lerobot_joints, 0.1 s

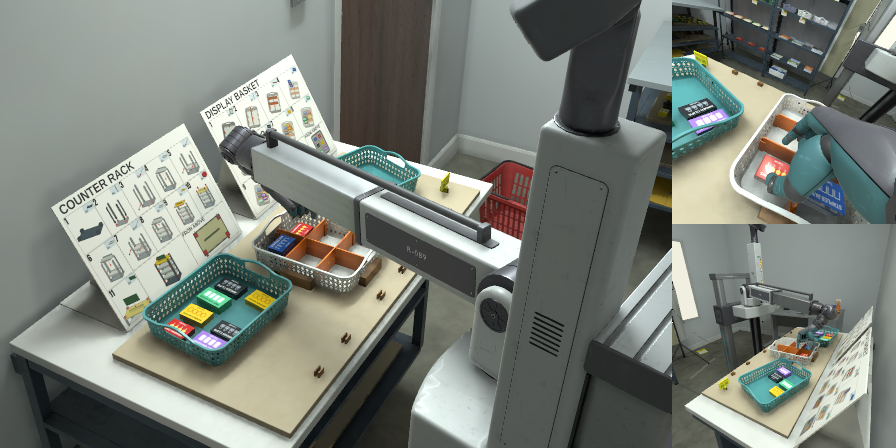R joints 9 84 313 -30 -112 161, 743 -224 99, 9 -33 -94, -97 -22 -1, 25, tips 15 16 122, 15 79 123, 7 33 75, -8 29 68, -18 31 60. Torso joints 704. Base. Camera -341 934 1139, 53 -63 -56, -76 -65 1
{"j1.pos": 8.7, "j2.pos": 84.2, "j3.pos": 313.3, "j4.pos": -30.5, "j5.pos": -111.6, "j6.pos": 160.8, "grip.pos": 26, "thumb_x.pos": 14.6, "thumb_y.pos": 16.4, "thumb_z.pos": 121.7, "index_x.pos": 14.8, "index_y.pos": 79.3, "index_z.pos": 123.1, "middle_x.pos": 6.9, "middle_y.pos": 32.7, "middle_z.pos": 75.0, "ring_x.pos": -7.9, "ring_y.pos": 29.1, "ring_z.pos": 68.3, "little_x.pos": -17.7, "little_y.pos": 30.6, "little_z.pos": 60.5, "t1.pos": 704.2, "forward.pos": 0.0, "left.pos": 0.0, "turn_left.pos": 0.0}

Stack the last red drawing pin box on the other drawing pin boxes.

{"j1.pos": 6.7, "j2.pos": 86.0, "j3.pos": 286.9, "j4.pos": -32.9, "j5.pos": -109.6, "j6.pos": 152.7, "grip.pos": 22, "thumb_x.pos": 14.6, "thumb_y.pos": 19.4, "thumb_z.pos": 121.7, "index_x.pos": 15.0, "index_y.pos": 76.9, "index_z.pos": 123.1, "middle_x.pos": 6.9, "middle_y.pos": 33.7, "middle_z.pos": 78.0, "ring_x.pos": -7.9, "ring_y.pos": 30.1, "ring_z.pos": 71.3, "little_x.pos": -17.7, "little_y.pos": 31.6, "little_z.pos": 62.5, "t1.pos": 704.2, "forward.pos": 0.0, "left.pos": 0.0, "turn_left.pos": 0.0}
